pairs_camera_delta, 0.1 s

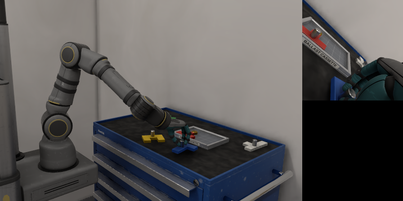R 108 149 1058, 26 90 36, 87 -38 33, 9, tips 13 28 104, 20 49 105, 5 50 106. Base. Camera 437, 3 -97 -24

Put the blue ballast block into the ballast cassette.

position x=+0 y=-21 z=-5 rotation rx=+0.0 ry=+0.0 rz=-0.1 grip=-9 thumb thumb_x=+1 thumb_y=+15 thumb_z=-5 index index_x=-2 index_y=-7 index_z=-3 middle middle_x=-1 middle_y=-9 middle_z=-4 | base forward=+0 left=+0 turn_left=+0.0
